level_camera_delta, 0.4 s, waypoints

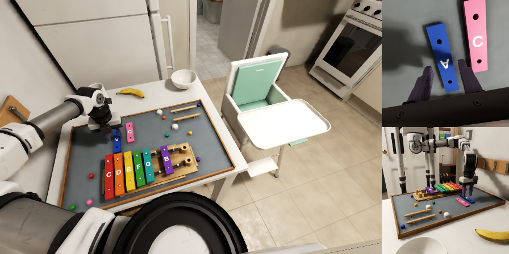R -331 591 412, 0 100 -1, 96 0 30, 43. Base. Camera 645, 0 79 62, 100 0 0

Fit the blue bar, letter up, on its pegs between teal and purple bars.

R500517500500500500460 B500500500
